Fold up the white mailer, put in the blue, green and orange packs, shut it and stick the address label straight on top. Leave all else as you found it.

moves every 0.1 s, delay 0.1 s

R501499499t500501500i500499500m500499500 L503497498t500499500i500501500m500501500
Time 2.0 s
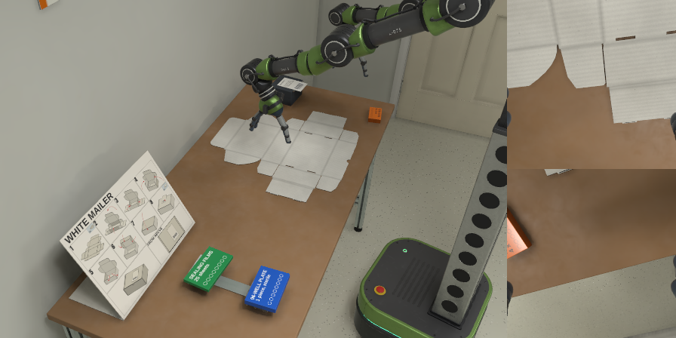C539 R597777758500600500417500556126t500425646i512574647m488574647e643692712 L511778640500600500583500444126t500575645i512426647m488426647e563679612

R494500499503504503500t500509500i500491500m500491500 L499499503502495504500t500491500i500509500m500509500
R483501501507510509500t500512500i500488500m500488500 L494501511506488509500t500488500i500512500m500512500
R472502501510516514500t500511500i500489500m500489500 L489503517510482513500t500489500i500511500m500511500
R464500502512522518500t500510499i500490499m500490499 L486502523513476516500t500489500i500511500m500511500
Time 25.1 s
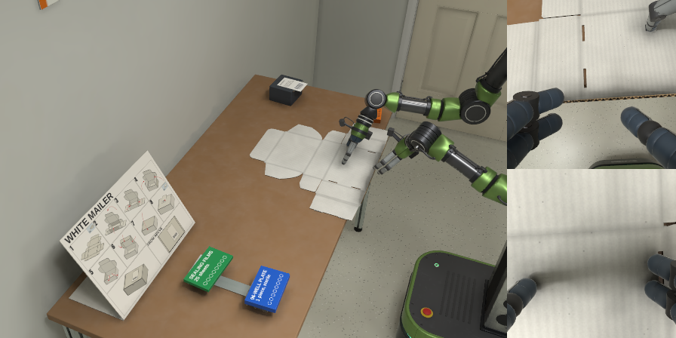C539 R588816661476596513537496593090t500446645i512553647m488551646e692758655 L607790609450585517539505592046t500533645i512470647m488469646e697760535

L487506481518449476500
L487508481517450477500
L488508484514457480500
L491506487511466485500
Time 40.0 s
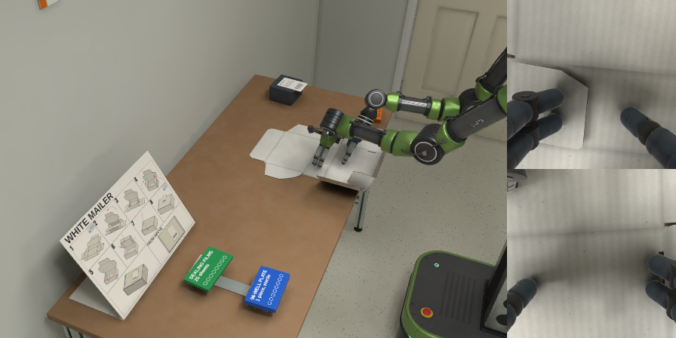C539 R588816661476596513537496593090t500446645i512553647m488552646e692758655 L559814648479598504539504592046t500533645i512469646m488469646e634745580

hold
R504493500501501499500t500511501i500488500m500490501 L503488495502500501500t500509500i500491500m500492500
R507478502501502500500t500523499i500479499m500481500 L507475489504500502500t500517500i500482500m500481500
R514460506500504503500t500535496i500471497m500473498 L511466483504500503500t500524500i500476500m500469499
R523448511499507505500t500534491i500471495m500472495 L516466480504500503500i500481500m500470498
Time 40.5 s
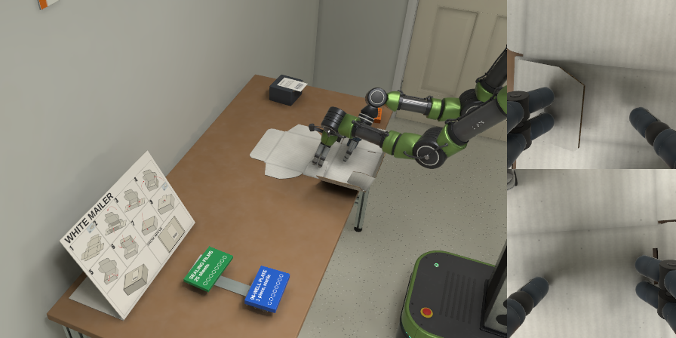C539 R589810662476596514539497592051t500467644i512534646m488535646e695759654 L561808646477597507539502592078t500548646i512454647m488452647e638749576

R536446517497511507500t500530489i500472493m500472493 L520474481502500502500m500486499
R546448521496515507500t500489504i500506502m500505502 L523485484500500501500t500504500m500500501
R557460519493522507500m500513504 L523494486498500501500m500506501
R553475512493523505500 L520499490t500501500
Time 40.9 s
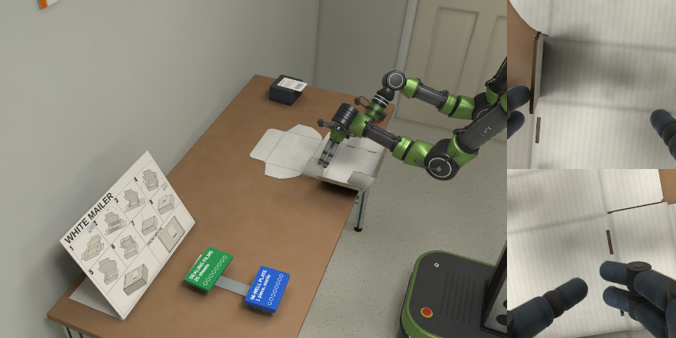C539 R603793668471595514553504585032t500476644i512524645m488525646e709762653 L568801640475597508539502592100t500558646i512443646m488440646e646754570

R536489505495517503500
hold
L501500498
R500500500 L500500499
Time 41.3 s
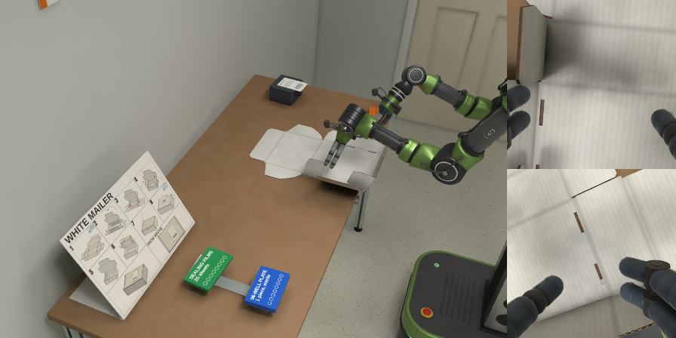C539 R611791669470594514565510576046t500468646i512531646m488531647e719763650 L571802639475596507539503592099t500559646i512443646m488442646e648755569

R500499500500500500500
R501499500
hold
hold
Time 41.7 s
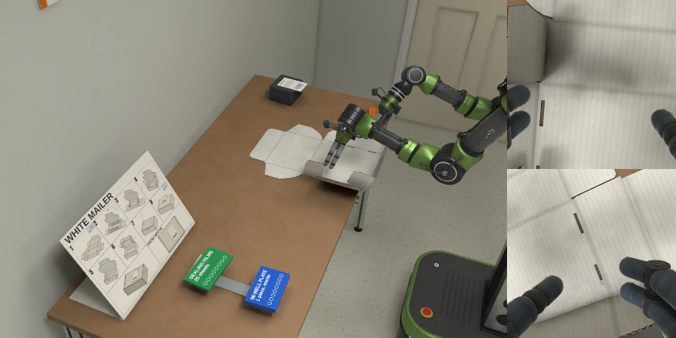C539 R611790670470594514565510576046t500468646i512531646m488531647e719763650 L570802639475597507539503592099t500559646i512443646m488442646e648755569

R507499500499503501500 L502499498
R515499500497508501500 L504500497
R535504497493520502500 L509502494499500501500
R553510494489531502500 L513505493
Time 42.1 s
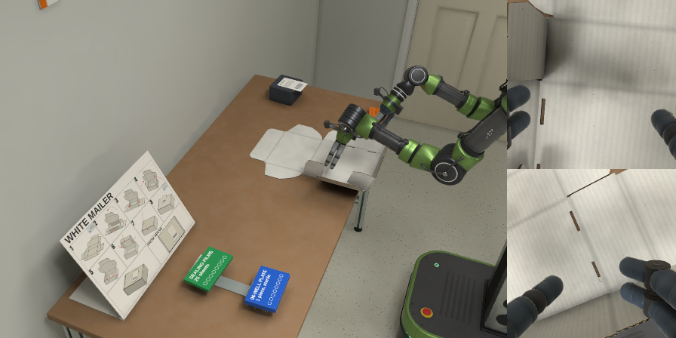C539 R615791670470595513571513569046t500468646i512531646m488531647e724763649 L571802638475597507539504592099t500559646i512443646m488442646e649756568

R557513492489534502500 L514508494499500501500
R549511493490529502500 L512510495
R530507495494519502500 L508512497499500500500
R514504498 L505516498
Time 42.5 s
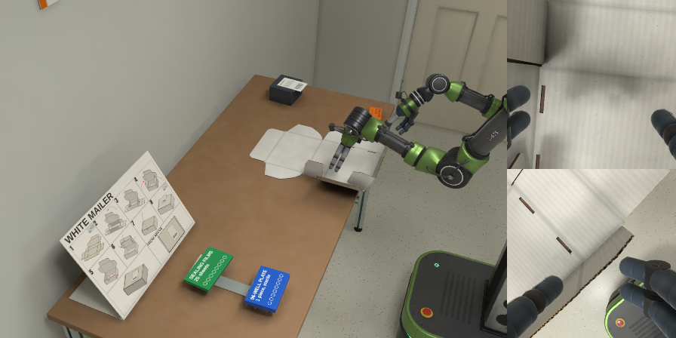C539 R632794668473595511589521540046t500468646i512531646m488531647e744760642 L576805636474596506539505592099t500559646i512443646m488442646e653757566

L504521499
L503526499
L503527498
R502499499 L503525499
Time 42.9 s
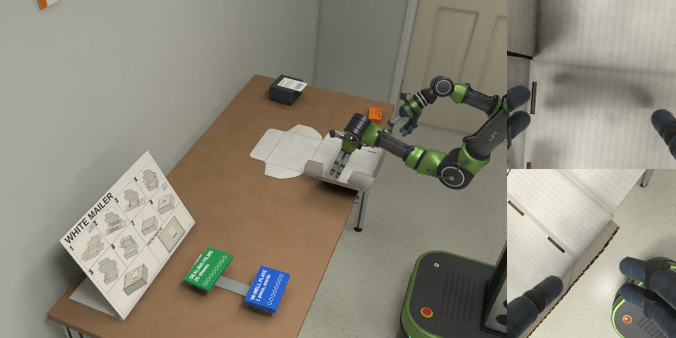C539 R633795668473595512590522537046t500468646i512531646m488531647e746759642 L576813636474597505539505592099t500559646i512443646m488442646e654758566

L502517499
hold
hold
hold
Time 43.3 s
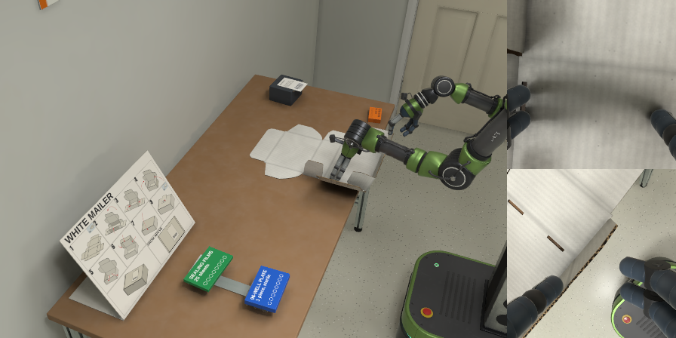C539 R633795667472595512590522537046t500468646i512531646m488531647e746759642 L576816636474596507539503592098t500558645i512443646m488442646e654758566

hold
hold
R494513503499500497500 Lt500501500
R487527506498500495500
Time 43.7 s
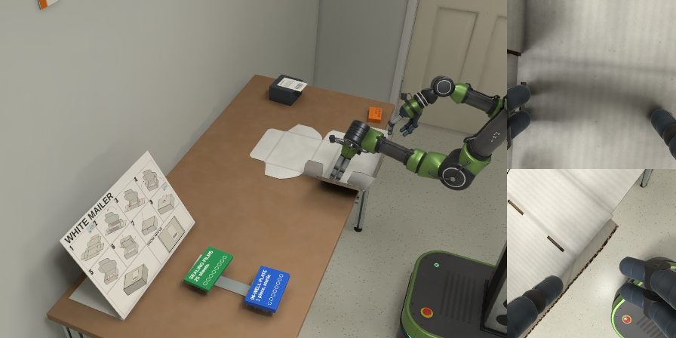C539 R633796668473596511591521537046t500468646i512531646m488531647e745759642 L576816636475596508539503592098t500558645i512443646m488442646e654758566

R482540507498500495500
R480544508
R473538511500498499500
R465526514501495499500
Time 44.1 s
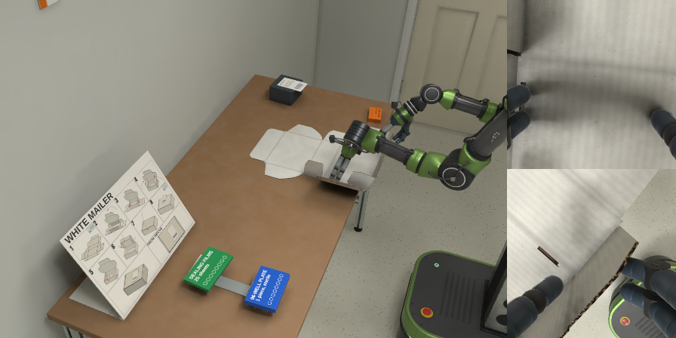C539 R626809670478597510591517537046t500468646i512531646m488531647e736761645 L576816636475596508539503592098t500558645i512443646m488442646e654758566

R459514512502488498500
R458506507503481496500 Lt500502501
R460501497503470494500
R463499488503462493500i500498500
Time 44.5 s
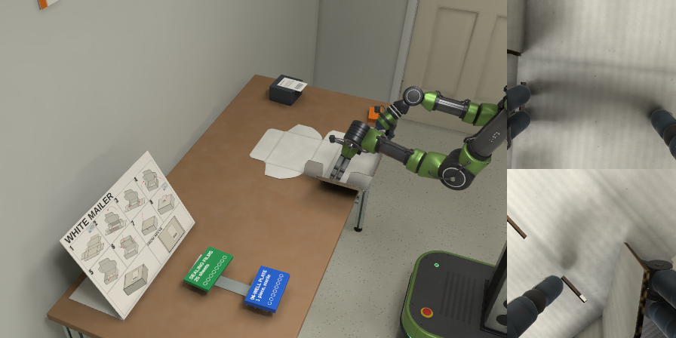C539 R613813673480598508583512554047t500468646i512533647m488531647e720763650 L576816636475596508539503592098t500558646i512443646m488442646e654758566

R467499477501456493500
R472499470499455493500
R480499463496460493500 Lt500502500
R489498460494468494500
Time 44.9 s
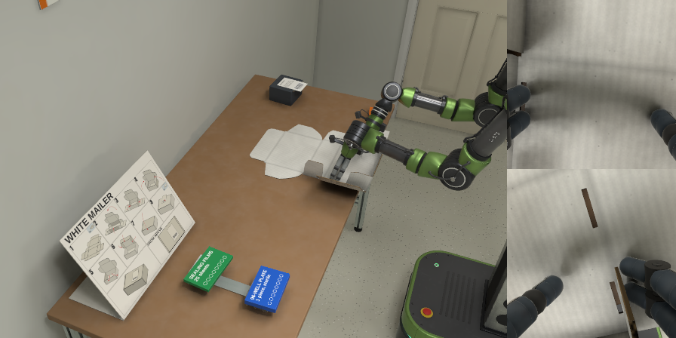C539 R603813664486599501548506588047t500468646i512531647m488533647e702761655 L576816636475596508539503592098t500558646i512443646m488442646e654758565

R499498460494476496500m500498500
R508499462494483497500m500497500
R516500467495488498500m500497499
R520501473497492499500
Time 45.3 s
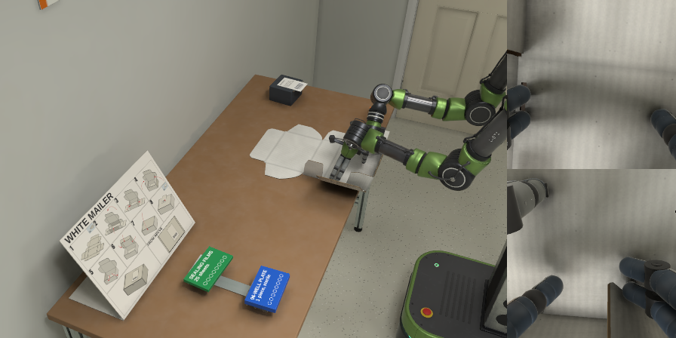C539 R604813651491599492526510596047t500468646i512531647m488532647e698760654 L576816636475596508539502592099t500559646i512443646m488442646e654758565

R516500482m500497499 Lt500502499
hold
R503500497500499500500
R499500502500500500500 Lt500502500
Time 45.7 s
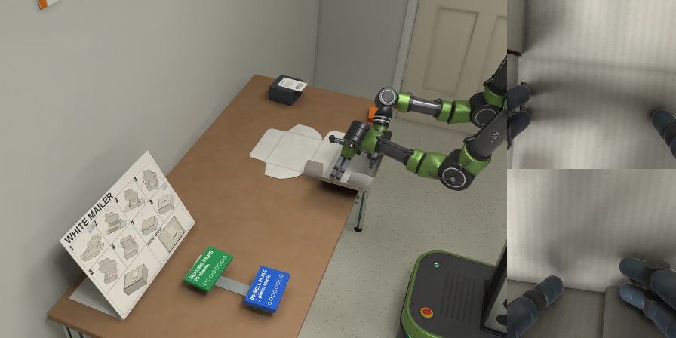C539 R608813646492599490522511597046t500468646i512531647m488531646e702761653 L576816636475596508539503592099t500559645i512443646m488442646e654758565

R490500511501503500500
R482498524503508501500m500499500
R482494541506512504500
R489488552509514507500m500500501 Lt500502501
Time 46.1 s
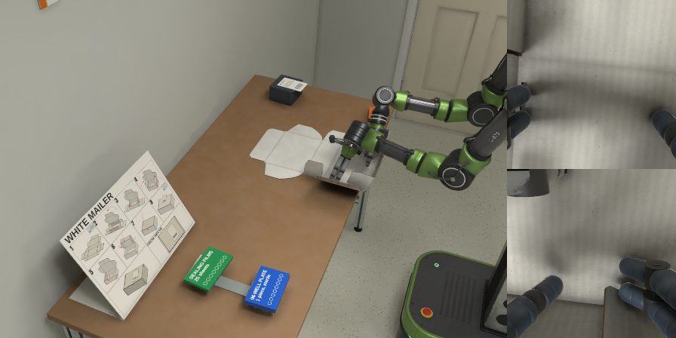C539 R604813653490599494529509595045t500468646i512531647m488530646e699760655 L576816636475596508539503592099t500559645i512443646m488442646e654758565

R499471549507512510500m500501501
R508454540504509512500
R515442532501505513500m500501500
R523442530498503514500 Lt500502500
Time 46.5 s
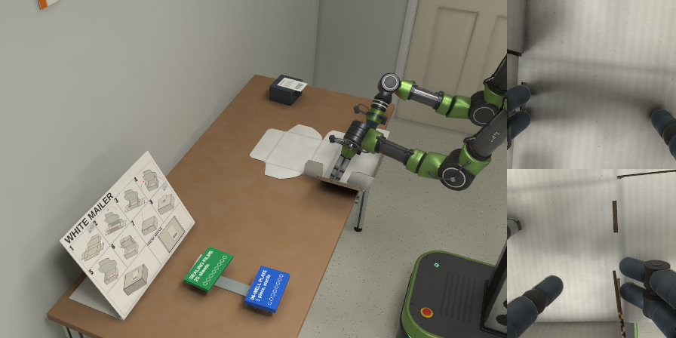C539 R604800667477597501539508592046t500468646i512531647m488531647e704761655 L576816636475596508539503592099t500558646i512443646m488442646e654758565

R534457535494502515500
R544475543490502516500
R551492548488502516500
R553503549486502516500
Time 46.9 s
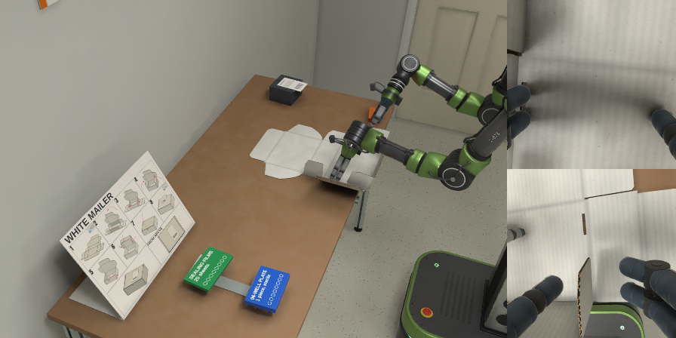C539 R616789681460591493538524589046t500468646i512531647m488531647e715763654 L576816636475596508539503592099t500559646i512443646m488442646e654758565

R549516544486502514500
R542528538487502511500
R534539531488501508500
R527546525489500506500
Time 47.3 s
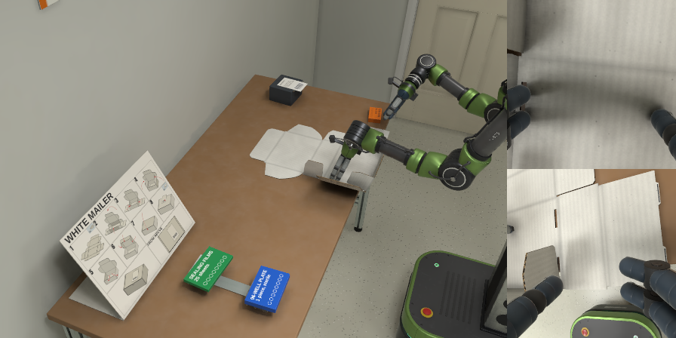C539 R630796694447583480535542583046t500468646i512531647m488531647e719763652 L576816636475596508539503592099t500558646i512443646m488442646e654758565

R522544519490500505500
R517537515492500503500
R511524509495501502500
hold
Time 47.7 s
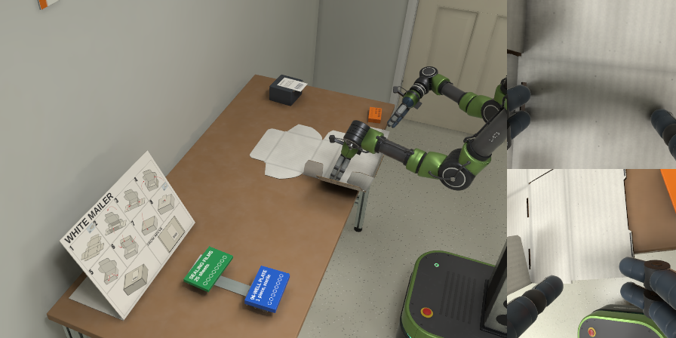C539 R636809700443577472533553578046t500468646i512531647m488531647e717763656 L576816636475596508539503592099t500558646i512443646m488442646e654758565

R502504501 Lt500503499
hold
hold
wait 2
R499512500
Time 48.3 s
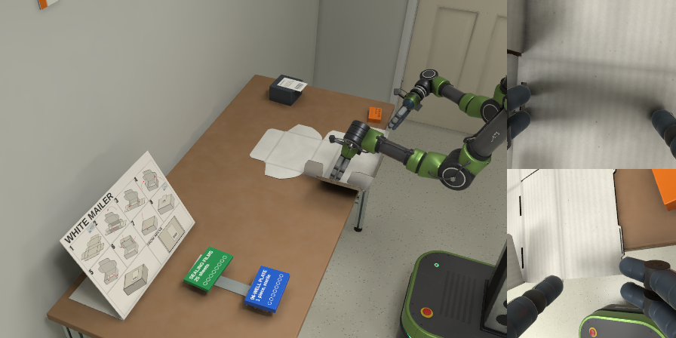C539 R637810700443577472533553578046t500468646i512531647m488531647e717763656 L576816636475596508539503592099t500559645i512443646m488442646e654758565

R496523499
R493527494
R490522488 Lt500502501
R490506484
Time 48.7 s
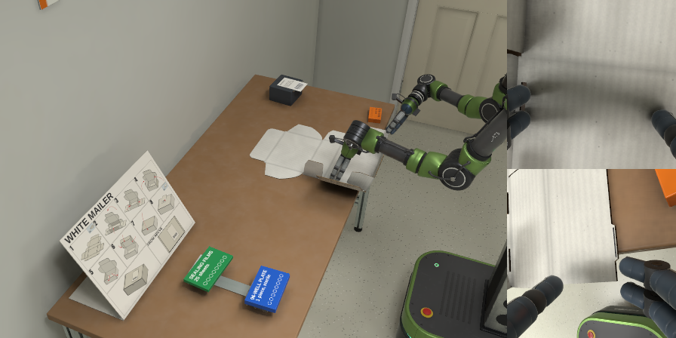C539 R635817699443577472533553578046t500468646i512531647m488531647e716762657 L576816636475596508539503592099t500558645i512443646m488442646e654758565

R490490483
R487473486 Lt500503500
R482461489499500500500
R475455490
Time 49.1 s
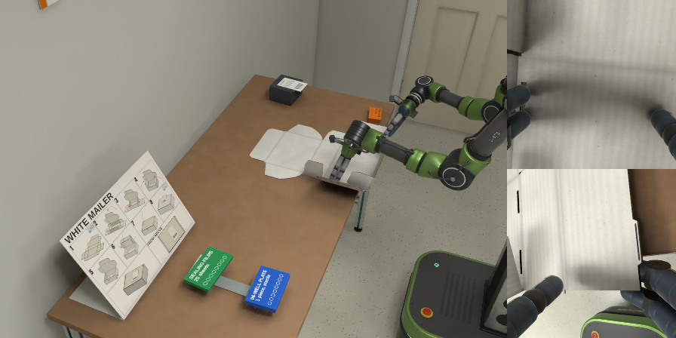C539 R631811694443577472534553578046t500468646i512531647m488531647e718763654 L576816636475596508539503592099t500558646i512443646m488442646e654758565

R471455489
R469459487
R469463484501500500500i500499500
R469468480503500500500 Lt500503500
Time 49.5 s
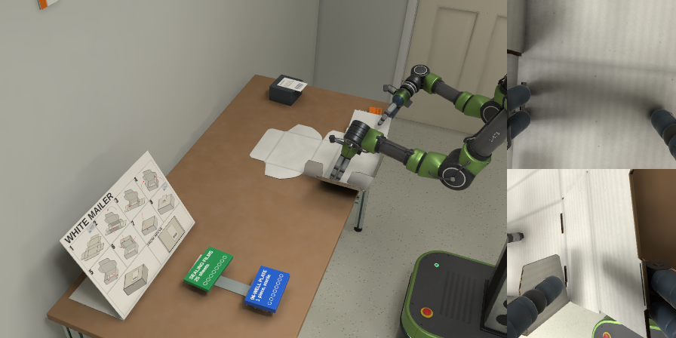C539 R621797690444578472534553578047t500468646i512532647m488531647e716763655 L576816636475596508539503592099t500558646i512443646m488442646e654758565

R468471476504500499500
R468474471505500499500i500498499
R468477468506500498500
R471482466506500498500
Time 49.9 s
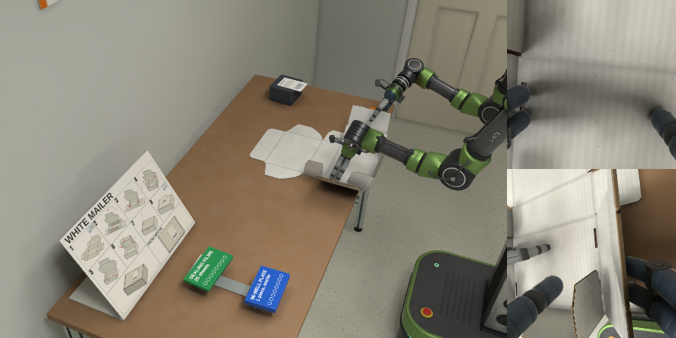C539 R610788681446580476535548581047t500468646i512531646m488532647e714762655 L576816636475596508539503592099t500558646i512443646m488442646e654758565

R474486464506499498500i500499500m500498500
R476492460505499497500
R477497457505499496500i500500501
R479502458504499496500m500497499
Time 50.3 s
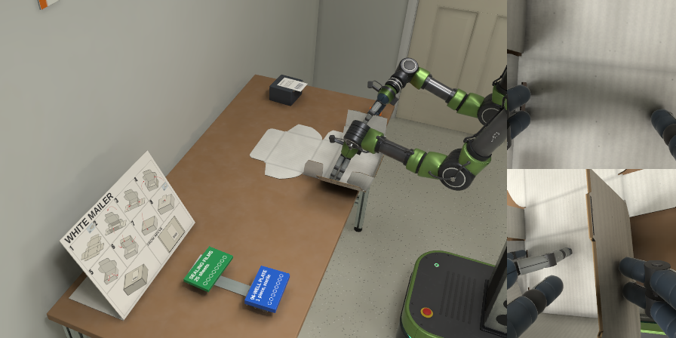C539 R602785668449584481536541584047t500468646i512531646m488532647e712762654 L576816636475596508539503592099t500559646i512443646m488442646e654758565

R483502466503499497500
R491493487m500496499
R499482509m500494499
R503472532501499498500m500493499 Lt500503499
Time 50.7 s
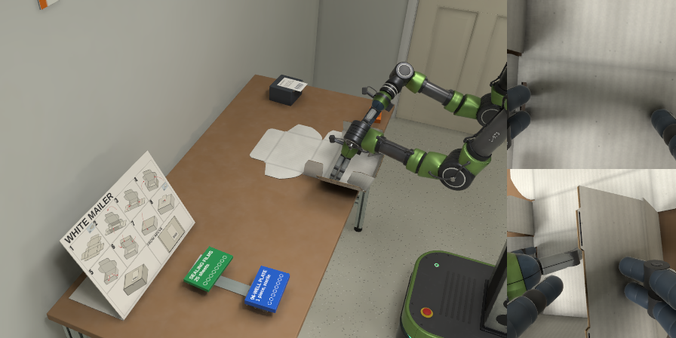C539 R598783662452586484536537585047t500468646i512531647m488533646e709762654 L576816636475596508539503592099t500559646i512443646m488442646e654758565

R503469547501500496500 L502504500
R494473557500503493500m500496500 L503496500
R485483562497507489500 L507487500
R473496562491513486500 L518484501t500502500
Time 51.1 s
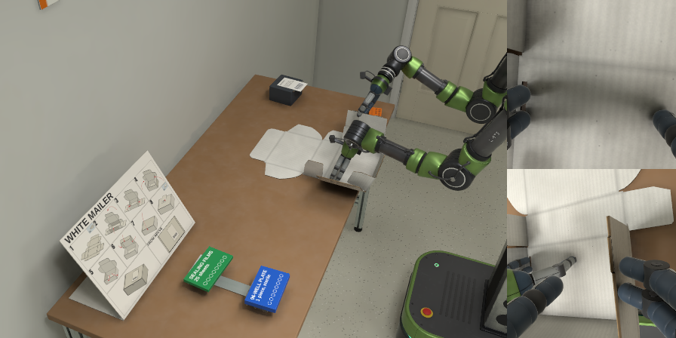C539 R596775679457589484541535584045t500468646i512531647m488528646e699759662 L577815636475597506539504592101t500561645i512443646m488442646e654758565

R466506559487518484500m500501501 L530487502t500499500
R463519553485520485500m500503501 L533498502t500498501
R465531547487518487500 L527507501
R474547536491513491500m500502500 L517514500
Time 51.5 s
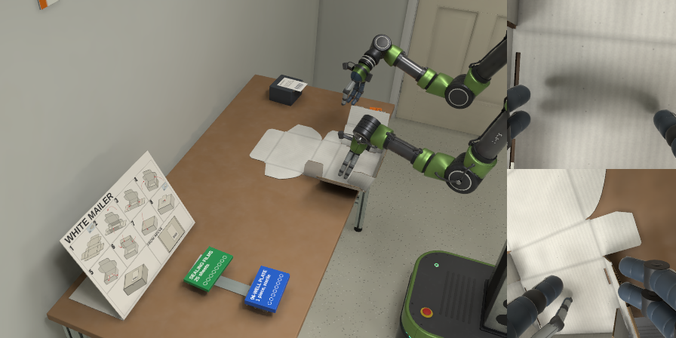C539 R584780697470592477563538568046t500468646i512531647m488530647e683751675 L586813637474596505539505592100t500560645i512443646m488442646e660760563

R483558524495508495500 L508517499t500499500
R492563513 L503513499
R496561505 L502509499
R499554500
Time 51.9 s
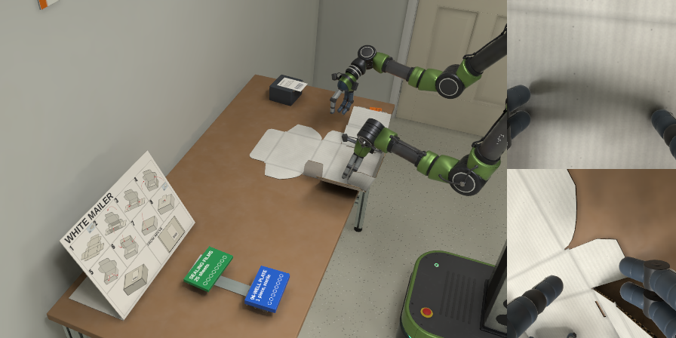C539 R580799704473593474569538562046t500468646i512531647m488531647e678747680 L588816637474596507539504592099t500558645i512443646m488442646e662760562

R499543499
R500528499
hold
hold
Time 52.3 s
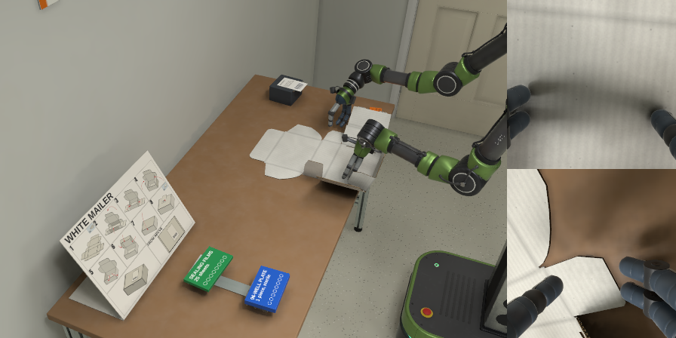C539 R580811703472593475569538562046t500468646i512531647m488531647e676745681 L588816637475596508539503592098t500558645i512443646m488442646e662760562

hold
Lm500502501
Lt500501501
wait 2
R499500499 Lt500502500
hold
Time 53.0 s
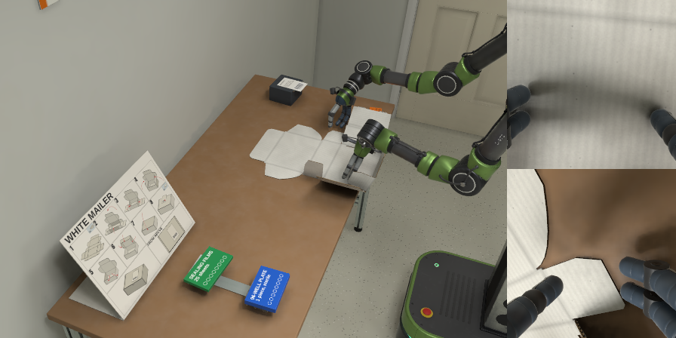C539 R580811703472593475569537562046t500468646i512531647m488531647e676746681 L588816637475596508539503592098t500558646i512443646m488442647e662760562

hold
Lm500502500
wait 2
R500505498
R498511496 Lt500502500m500503500
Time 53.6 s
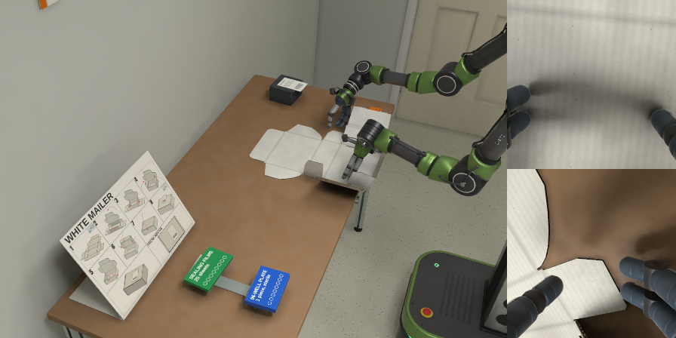C539 R579811703472593475569537562046t500468646i512531647m488531647e676745681 L588816637475596508539503592099t500558645i512443646m488442646e662760562

R496511490 Lm500503501
R494506486
R495502488
R497500492
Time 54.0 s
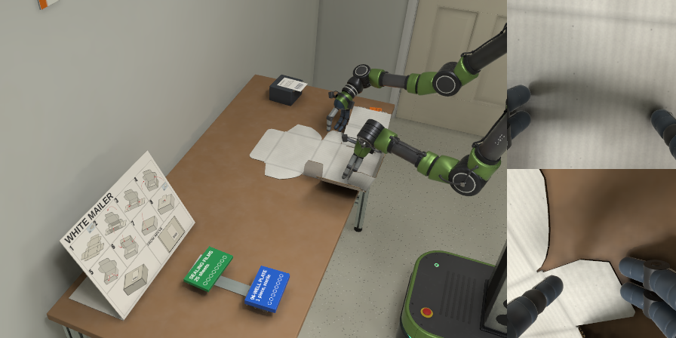C539 R578814700472593475569537562047t500468646i512531647m488533647e675745679 L588816637475596507539503592098t500558645i512443646m488442647e662760562

R499497495
R500492496m500497500
R500484495499500501500m500495500 Lt500503500
R499477493498500503500m500493499
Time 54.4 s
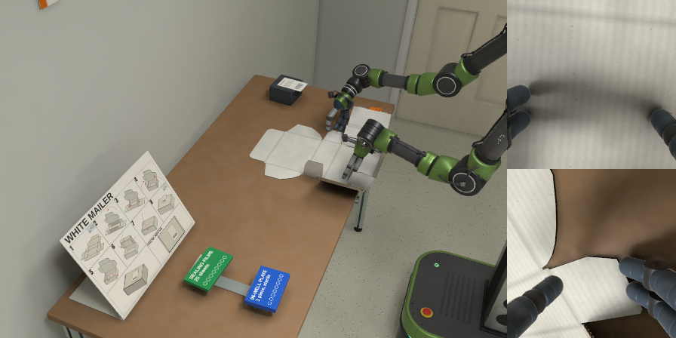C539 R577812699472593475569537562049t500468646i512531647m488536647e676746679 L588816637475596507539503592098t500558645i512443646m488442647e662760562

R498473490495500506500m500492499
R498473488492501508500m500490498
R497475486490501510500m500488498
R498479486489500510500m500486498 Lt500504500
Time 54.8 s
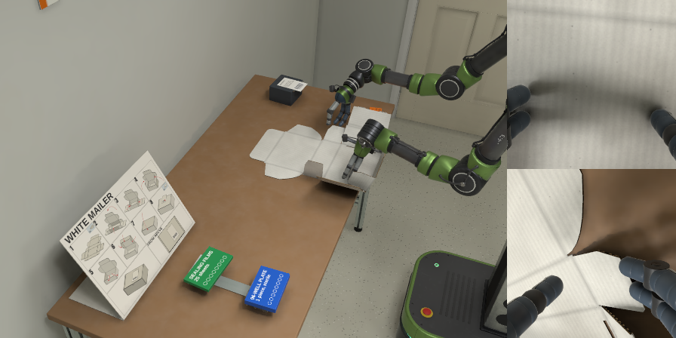C539 R576802697465589470566546560050t500468646i512531647m488538647e679748677 L588816637475596507539503592098t500558646i512443646m488442647e662760562

R502488497491500508500m500485498 Lm500504500
R507500511m500485499
R509515520498501502500m500489499
R509525523m500497500 Lm500503501
